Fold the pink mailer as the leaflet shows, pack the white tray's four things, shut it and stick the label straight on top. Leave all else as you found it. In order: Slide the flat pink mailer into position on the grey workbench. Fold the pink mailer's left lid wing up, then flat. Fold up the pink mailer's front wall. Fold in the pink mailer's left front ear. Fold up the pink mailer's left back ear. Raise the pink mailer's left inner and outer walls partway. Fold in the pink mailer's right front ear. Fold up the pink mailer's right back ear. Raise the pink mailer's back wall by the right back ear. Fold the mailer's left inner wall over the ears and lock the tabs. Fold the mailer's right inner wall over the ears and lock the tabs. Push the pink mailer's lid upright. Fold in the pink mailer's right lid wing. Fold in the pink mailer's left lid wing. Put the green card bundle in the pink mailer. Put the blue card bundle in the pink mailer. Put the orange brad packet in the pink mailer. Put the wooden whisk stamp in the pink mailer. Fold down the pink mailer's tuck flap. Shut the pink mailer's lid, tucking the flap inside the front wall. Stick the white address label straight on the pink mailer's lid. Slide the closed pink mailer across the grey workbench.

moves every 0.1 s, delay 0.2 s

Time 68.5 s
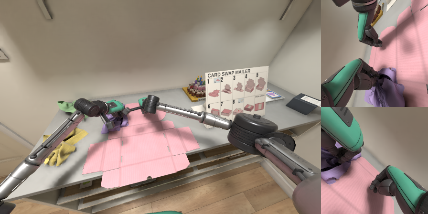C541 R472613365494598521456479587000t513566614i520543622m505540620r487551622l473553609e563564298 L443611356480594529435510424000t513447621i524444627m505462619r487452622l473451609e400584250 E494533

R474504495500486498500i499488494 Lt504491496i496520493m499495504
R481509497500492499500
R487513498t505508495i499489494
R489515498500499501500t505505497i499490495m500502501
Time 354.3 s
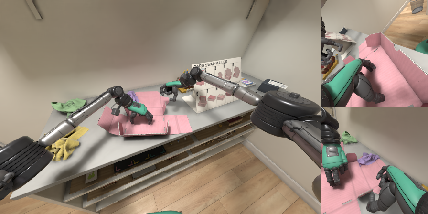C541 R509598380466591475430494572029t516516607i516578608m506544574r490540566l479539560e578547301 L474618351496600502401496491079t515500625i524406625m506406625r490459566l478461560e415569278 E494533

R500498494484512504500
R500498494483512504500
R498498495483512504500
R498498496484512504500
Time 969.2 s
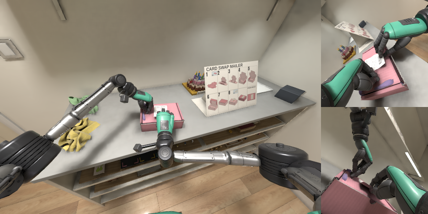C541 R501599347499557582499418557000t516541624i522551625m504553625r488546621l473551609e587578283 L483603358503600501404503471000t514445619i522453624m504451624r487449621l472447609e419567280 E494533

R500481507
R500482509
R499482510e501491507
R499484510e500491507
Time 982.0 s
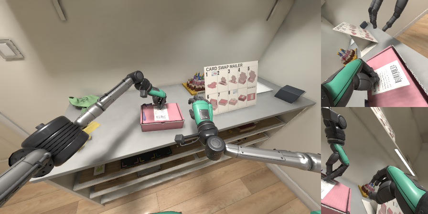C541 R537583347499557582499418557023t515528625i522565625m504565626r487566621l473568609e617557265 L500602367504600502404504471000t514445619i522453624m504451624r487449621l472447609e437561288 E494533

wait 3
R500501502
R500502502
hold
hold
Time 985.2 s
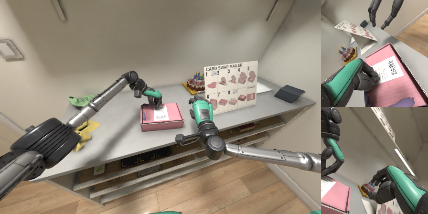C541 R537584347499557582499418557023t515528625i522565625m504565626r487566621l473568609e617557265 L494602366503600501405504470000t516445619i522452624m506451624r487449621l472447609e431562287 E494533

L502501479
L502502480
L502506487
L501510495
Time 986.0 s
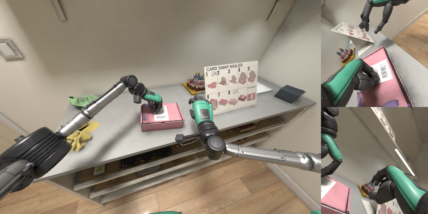C541 R537584347499557582499418557023t515528625i522565625m504565626r487566621l473568609e617557266 L495603358504600501405504470000t516445619i522453624m506451624r487449621l472447609e425567283 E494533

L511500500
L521499502
L527500503
L525502503
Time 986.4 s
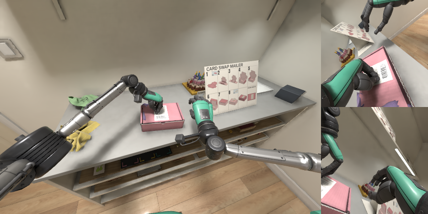C541 R537584347499557582499418557023t515528625i522565625m504565626r487566621l473568609e617557265 L498602357503600500405503470000t516445619i522452624m506451624r487449621l472447609e428566284 E494533

L516506502
L506510501
L501511500
L500510500
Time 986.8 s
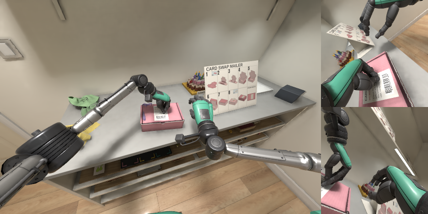C541 R537584347499557582499418557023t515528625i522565625m504565626r487566621l473568609e617557265 L506603359503600500405503470000t516445619i522453624m506452623r487449621l472447609e433565286 E494533

L500506500
L500501499
L501500492
L502500484e487504495
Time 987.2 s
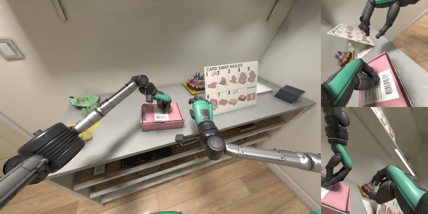C541 R537584347499557582499418557023t515528625i522565625m504565626r487566621l473568609e617557265 L506603359503600501405503470000t516445619i522453624m506452624r487449621l472447609e433565286 E494533

L501501479
L501502480
L501506488
L501510496
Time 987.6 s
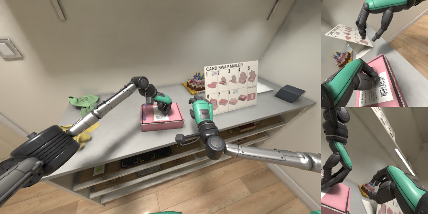C541 R537584347499557582499418557023t515528625i522565625m504565626r487566621l473568609e617557265 L507603352503600500405503470000t516445619i522452624m506451624r487449621l472447609e428568283 E494533

L500511499
hold
L499506499
L497501499
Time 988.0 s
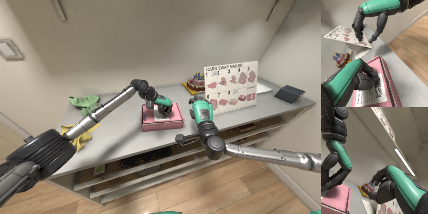C541 R537584347499557582499418557023t515528625i522565625m504565626r487566621l473568609e617557266 L507603351504600501405504470000t516445619i522453624m506452624r487449621l472447609e428569283 E494533

L489500498
L479499497
L473500496
L474502497
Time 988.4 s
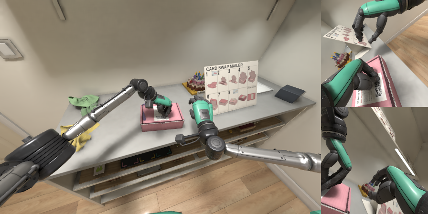C541 R537584347499558582499418558023t515528625i522565625m504565626r487566621l473568609e616557265 L504603349503600500405503470000t516445619i522452624m506451624r487449621l472447609e424569281 E494533

L484506499
L493510500
L498511500
L498510500
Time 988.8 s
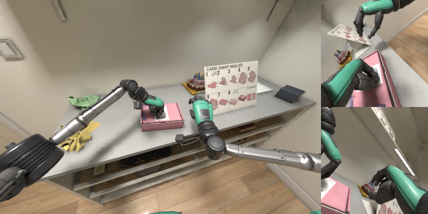C541 R537584347499557582499418557023t515528625i522565625m504565626r487566621l473568609e617557265 L497603349504600501405504470000t516445619i522452624m506451624r487449621l472447609e420570280 E494533

L498505500
L498500500
L498499500
L499499500
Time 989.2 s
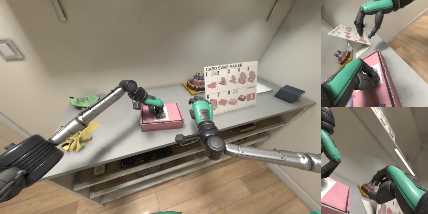C541 R537584347499557582499418557023t515528625i522565625m504565626r487566621l473568609e617557265 L496603349504600501405504470000t516445619i523452624m506451624r487449621l472447609e419570280 E494533

hold
hold
hold
hold
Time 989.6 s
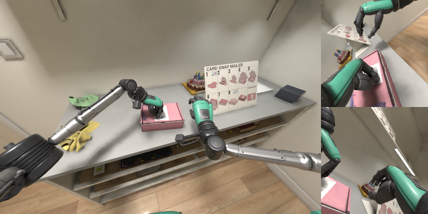C541 R537584347499557582499418557023t515528625i522565625m504565626r487566621l473568609e617557265 L496603349503600500405503470000t516445619i522452624m506451624r487449621l472447609e420570279 E494533

L500499500
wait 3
L499489500
L495479500
L482477501
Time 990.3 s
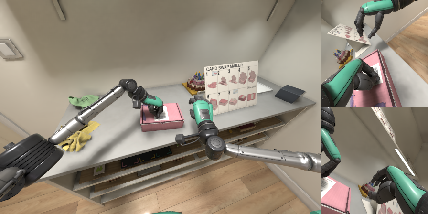C541 R537584347499557582499418557023t515528625i522565625m504565626r487566621l473568609e617557265 L496602348503600500405503470000t516445619i523452624m506451624r487449621l472447609e419569280 E494533

L468482502
L457485503
L452486504
L453488504e477491491
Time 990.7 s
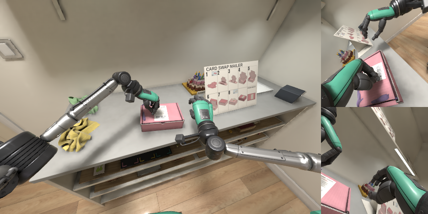C541 R537584347499557582499418557023t515528625i522565625m504565626r487566621l473568609e617557265 L487594349503600500405503470000t516445619i523452624m506451624r487449621l472447609e413566278 E494533

L457489503
L466491502
L477493502
L488497501
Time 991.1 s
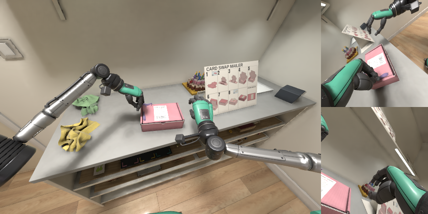C541 R537584347499557582499418557023t515528625i522565625m504565626r487566621l473568609e617557265 L468589351503600500405503470000t516445619i523452624m506451624r487449621l472447609e405563275 E494533

hold
hold
hold
R502507507497496505500 L509504494504494497500
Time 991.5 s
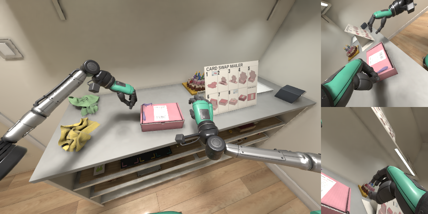C541 R537584347499557582499418557023t515528625i522565625m504565626r487566621l473568609e617557265 L464588351503600500405503470000t516445619i523452624m506451624r487449621l472447609e404562274 E494533

R503515515495492510500 L518508489507488494500
R505519520493490512500 L523511485509484492500
R505520520493489512500 L525511484509484491500
R505520521493489513500 L525511484509484491500
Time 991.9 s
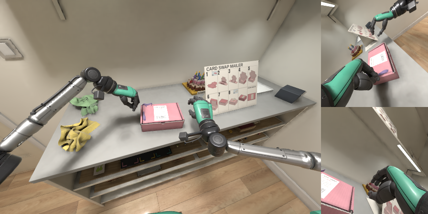C541 R537589352485562577502422563023t515528625i522565625m504565626r487566621l473568609e618555263 L470590348509599509410512458000t516445619i523452624m506451624r487449621l472447609e400568268 E494533

R505521521492489513500 L525511484509484491500
R506520521492489513500 L525512484510484491500
R506520520493489512500 L525512484510484491500
R503520516494491510500 L526512484509484491500
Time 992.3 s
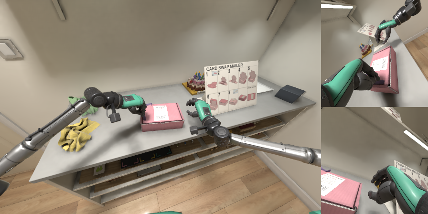C541 R538598360463565566506430571023t515528625i522565625m504565626r487566621l473568609e619555262 L481595342518595525425530441000t516445619i523452624m506451624r487449621l472447609e397576257 E494533

R499521512495494508500 L526512484509484491500
R495519506497497504500 L526512484509484491500
R492517501 L526512485510483492500
R491516498500500500500 L526512485510483492500
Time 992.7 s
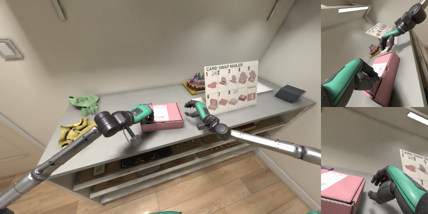C541 R537606365449564558506436577023t515528625i522565625m504565626r487566621l473568609e616559264 L492599336522588541445546431000t516445619i523452624m506451624r487449621l472447609e403589247 E494533

R491515499e493507507 L526512485510483492500
R495509500 L525514486509484492500
R498503500 L523515488508485493500
L515517497506489495500
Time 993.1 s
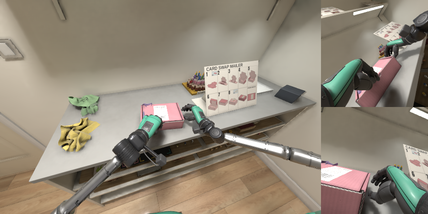C541 R534612364449564558506436576023t515528625i522565625m504565626r487566621l473568609e614562267 L502603330521579558469561428000t516445619i523452624m506451624r487449621l472447609e423605230 E494533

R500500499 L507518506
L500518512502498500500
L498516513
L499510509500500500500
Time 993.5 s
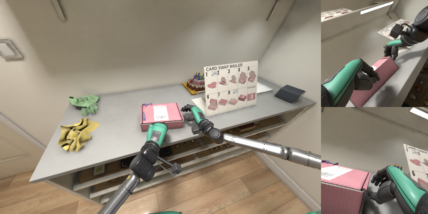C541 R534612364449564558506436576023t515528625i522565625m504565626r487566621l473568609e614562267 L506610332519574564479567429000t516445619i523452624m506451624r487449621l472447609e434608222 E494533

hold
L500500500
hold
hold
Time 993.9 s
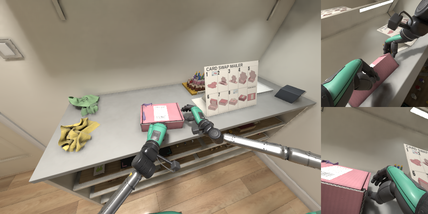C541 R534612364449564558506436577023t515528625i522565625m504565626r487566621l473568609e614562267 L506613334519574564479567429000t516445619i523452624m506451624r487449621l472447609e435608223 E494533

hold
hold
R500499499
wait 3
R498499502 L497500502
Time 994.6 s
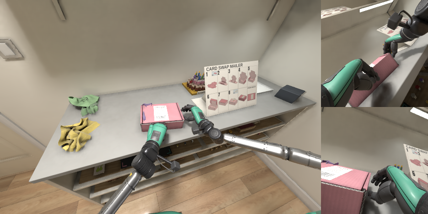C541 R534612364449564558506436577023t515528625i522565625m504565626r487566621l473568609e614562267 L506613334519574564479567429000t516445619i523452624m506451624r487449621l472447609e435608223 E494533

R495499505 L495499505
R492500507 L492499507
R490500509 L490500509
R488500512 L488500512
R486499514i499500500 L486499514
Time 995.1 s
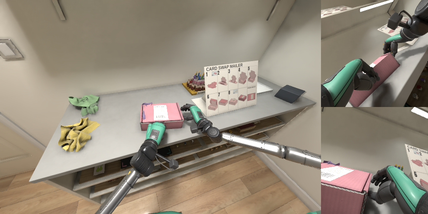C541 R532612366449564558506436577023t515528625i521566625m504565626r487566621l473568609e612563269 L503613336518574564479567429000t516445619i523452624m506451624r487449621l472447609e433608225 E494533

R483499516 L483499517
R482499518 L481499518
R481500518 L481500518
R483499517 L482500517
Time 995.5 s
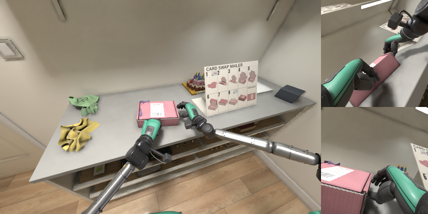C541 R526612372449564558506436577023t515528625i520566625m504565626r487566621l473568609e606566275 L497613342518574564479567429000t516445619i523452624m506451624r487450621l472447609e428606230 E494533

R486499513i501500500 L486499514e488495511
R489499509 L489499510e491496509
R494500505 L494499505e495498505
Le498499501
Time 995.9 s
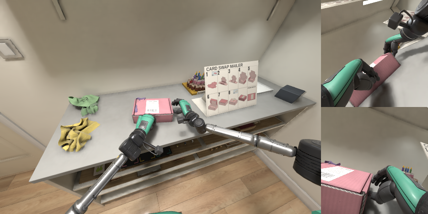C541 R519612379449564558506436577023t515528625i521565625m504565626r487566621l473568609e600568279 L491613349518574564479567429000t516445619i523452624m506451624r487450621l472447609e424604234 E494533

hold
hold
R497500503 L497500503
R493500507 L493500507
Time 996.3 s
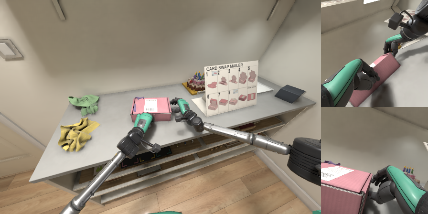C541 R518612380449564558506436576023t515528625i521565625m504565626r487566621l473568609e600568280 L490613349519574564479567429000t516445619i523452624m506451624r487449621l472447609e423604234 E494533

R488499511 L488500512
R484499515 L484499515
R481499518 L481499518
R479499520i499501500 L479499520
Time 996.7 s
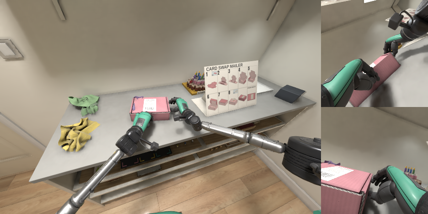C541 R515612383449564558506436577023t515528625i521565625m504565626r487566621l473568609e595569283 L486613353518574564479567429000t516445619i523452624m506451624r487449621l472447609e421602237 E494533

R479500520 L479499521
R479500520 L478499521
R480499520 L479499520
R479499520 L479500520
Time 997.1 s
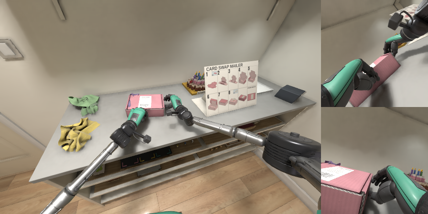C541 R506612391449564558506436577023t515528625i520566625m504565626r487566621l473568609e584571289 L478613361519575564479567429000t516445619i523452624m506451624r487449621l472447609e416599243 E494533

R481499519i501500500 L480499518
R482499517 L481499517
R486499513 L485499514
R489500510 L490499510
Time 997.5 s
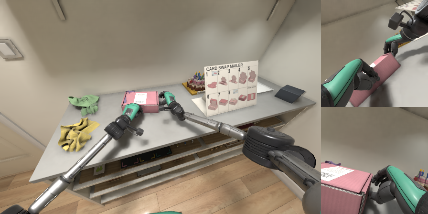C541 R498612399449564558506436577023t515528625i521566625m504565626r487566621l473568609e573572293 L469613369519575564478567429000t516445619i523452624m506451624r487449621l472447609e412594248 E494533

L495499505
L498500501
R500499500i500499501
Ri500499500
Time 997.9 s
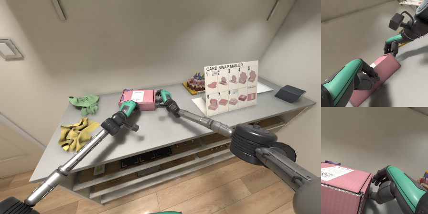C541 R494612403449564558506436577023t515528625i521566625m504565626r487566621l473568609e568572294 L466613373519575564478567429000t516445619i523452624m506451624r487450621l472447609e411593250 E494533

hold
R501499499
R507497499 L501498492
R514495498i500501500 L502495484
R517490495 L501493480
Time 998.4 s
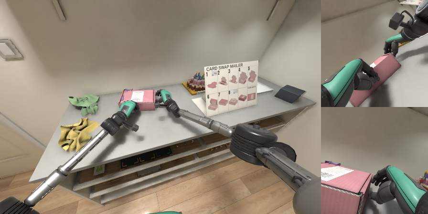C541 R495612403449564558506436576022t515528625i521565625m504565626r487566621l473568609e569572294 L466613372519575564478567429000t516445619i523452624m506451624r487449621l472447609e411593249 E494533

R516486490e526489498 L500489479e489499486
R514478484 L497481477e483495486
R512473478 L494473475e479491486
R508480482 L495479482e484492491
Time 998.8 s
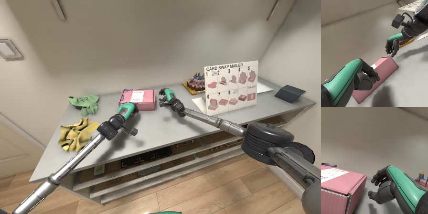C541 R502606399449564558506436576023t515528625i521566625m504565626r487566621l473568609e579567293 L465608363518574564479567429000t516445619i523452624m506451624r487449621l472447609e406593243 E494533

Le493496497
R500500499 L500499500
R499500501
hold
